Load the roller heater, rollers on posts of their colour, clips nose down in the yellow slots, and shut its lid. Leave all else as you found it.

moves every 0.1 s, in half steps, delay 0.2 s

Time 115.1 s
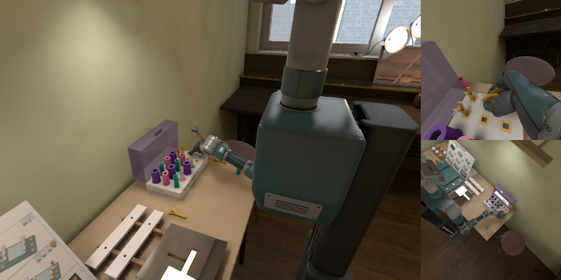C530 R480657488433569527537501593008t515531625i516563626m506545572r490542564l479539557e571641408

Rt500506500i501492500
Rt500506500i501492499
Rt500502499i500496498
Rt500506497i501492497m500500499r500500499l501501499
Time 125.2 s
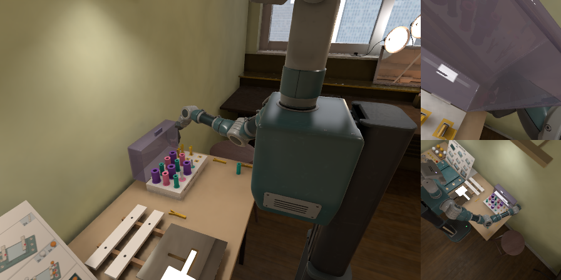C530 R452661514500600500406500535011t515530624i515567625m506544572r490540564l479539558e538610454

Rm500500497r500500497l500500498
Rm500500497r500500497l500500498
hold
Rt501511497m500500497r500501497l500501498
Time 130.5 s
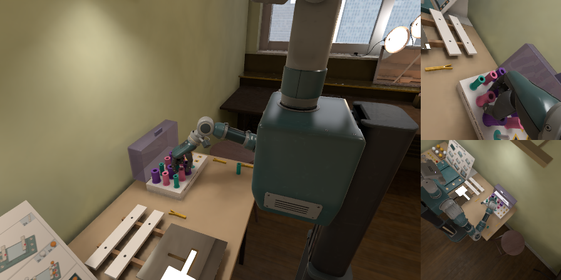C530 R473649439496600497403495476018t514525624i515571625m507544566r490541558l478541552e576624442

R506452501500494500500t501503500i500497500m500500506r500500506l501498506
R530450518498484498500t501504500i500495500
R558464539496472496500t500504500i500495500
R576490561495464493500t500501500i500498500e545458531
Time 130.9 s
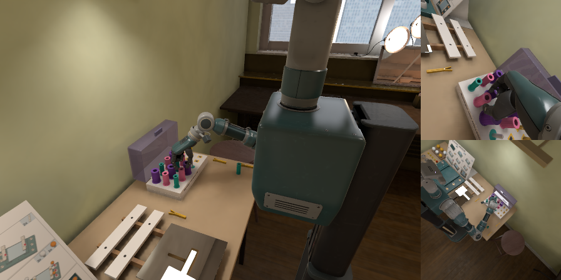C530 R475642440496600496404495471015t515526624i515569625m507543574r490540565l479539559e576621446

R577510571495462493500t500506499i501494499m500500498r500500499l500500499e538464522
R572524575495462493500t500499500i500499500m499500500r499500500l500500499
R568528578495462493500t500503499i500495499m499500500
R565532580495462493500t500499501i500501501r500500501l500500501
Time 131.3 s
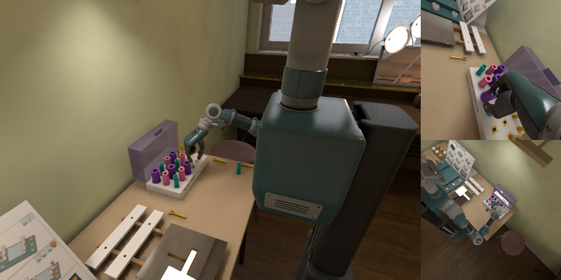C530 R491643454501600492415497448008t515530624i516564625m506543573r490540565l479539559e584613451

R563534582497462492500t500502500i500497499r501500500l501500500
R561536581497462492500t500499501i500502500
R561538581497462492500
R558544579497462494500
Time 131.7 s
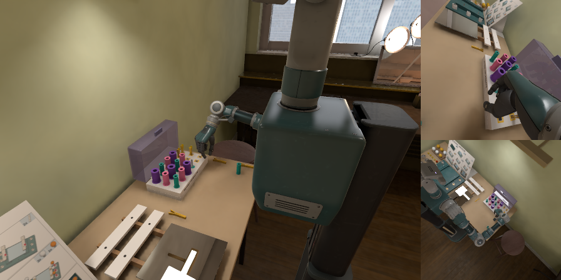C530 R504651471509599490431499427008t515530624i516562625m506543574r491540566l479539559e583607457

R550550572497464494500r499500500
R537554550497470494500l500500501
R521552529499476494500
R509534509500486496500
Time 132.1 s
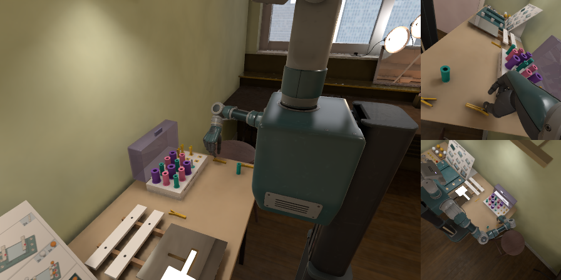C530 R514661486515598490451499413010t515529625i516564625m506543574r490540566l479539559e574604461

hold
hold
hold
R500510498
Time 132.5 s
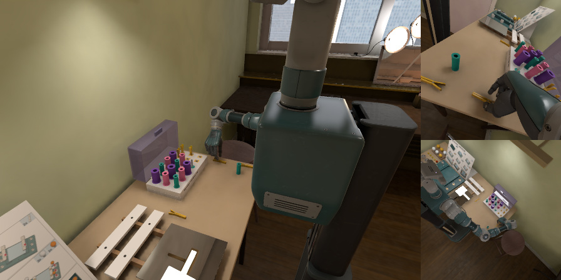C530 R515665488517598491456499410010t515529625i516564625m506543574r490540566l479539560e571604461

R500522496t500504500i499499501
R500524496500500502500t500506500i500497501
R502516496t500506500i500495500
R502508496t500506500i501492500
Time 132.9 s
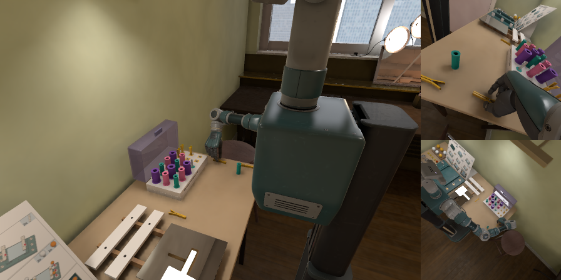C530 R514669488517598491456499410006t515532625i515564626m506543574r490540566l479539560e570605461

R502504496t500505500i501493500
Rt500505500i501493500
R500502496t500503499i500496499
Rt500507497i501492497m501500499r500500499l500500499
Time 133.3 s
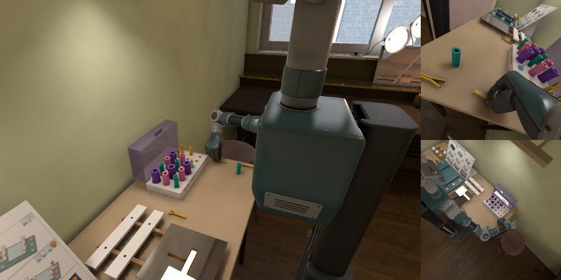C530 R515670488516598491456499410000t515537625i516557627m506543574r490540566l479539560e569606460

Rt501511496i502488495m501500497r500500497l500500497
R502498498t501513495i502489495
R502484496504500504500i502491496m500500497r500500497l501500497
R500468496505500511500t501514495m500500497r500500497
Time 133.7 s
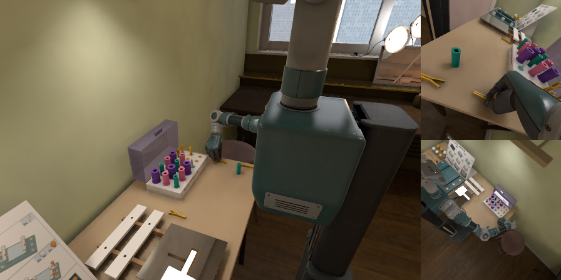C530 R515670487517598491456499410000t515536625i516554626m507543571r490540563l479539557e569606460

R495456493510498521500t501509498i501492497m500500497l501501498
R487452490513498530500t501505499i500494498m500500497r500500497l500500498
R477458487516498534500m500500497r500501498l500501498
R469462486516498534500i501493497m500501498
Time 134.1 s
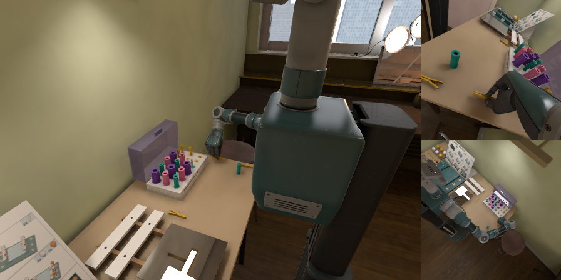C530 R513663487503600497457499410000t515538624i516556626m507543568r490540560l479540555e578604460

R463468486516498536500r500502499
R461472488514498536500i501493498
R461476488514498536500i501494498m500500501r500501500
R459476487516498536500
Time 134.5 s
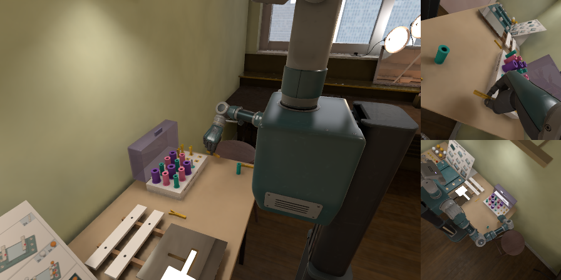C530 R505656485479597508458498409000t515537625i516557626m507544566r490541559l479541553e585606456

R459478485516498536500
R459480485516498536500
R457480485516498536500
R457482487516498536500
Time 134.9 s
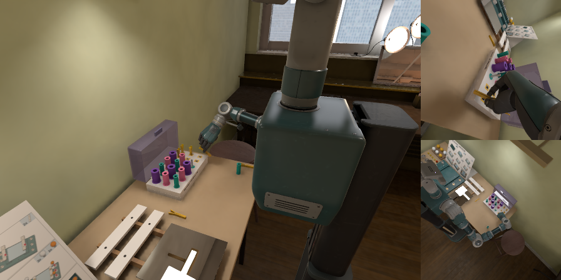C530 R495651484455588517460498408000t515537625i516557626m507544567r490542559l479541553e587612451

R457482487516498534500
R457484487516498534500
R455486487516498536500
R455492487516498536500
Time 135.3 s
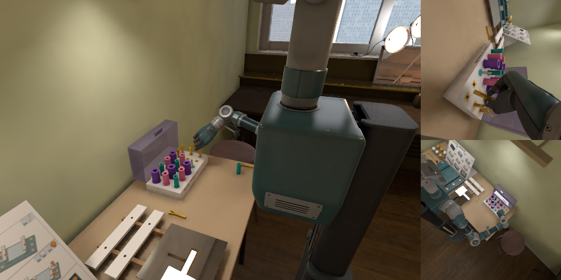C530 R486647482435572526461498408000t515537625i516557626m507544567r490542559l479541553e586619444

R457502487516498536500
R461512488516498534500
R475522491513498530500
R491526495509498523500
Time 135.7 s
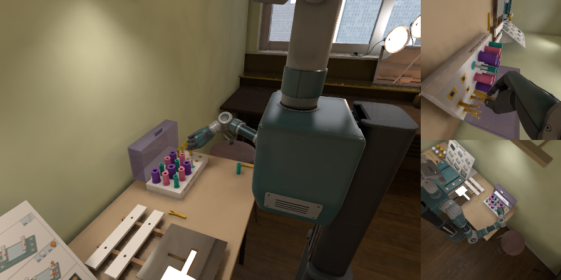C530 R476646480420550532463499407000t515537625i516557626m507544567r490542559l479541553e582627436

R500518498507500513500
R500506496504500504500
hold
hold
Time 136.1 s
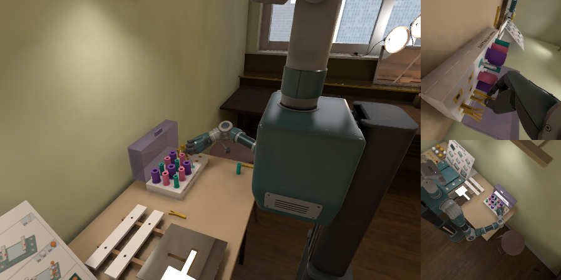C530 R474649480415540534463500407000t515537625i516557626m507544567r490542559l479541553e580630431

hold
R502498498
R504500496500500502500
R508502497502502504500
R509504495501504506500
R509504495501504506500
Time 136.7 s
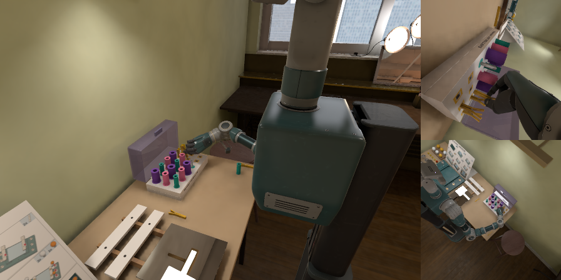C530 R475650479414539534463499407000t515537625i516557626m507544567r490542559l479541553e580631430

R507506495502504504500
R502506496
R500506498502502502500
R498504498
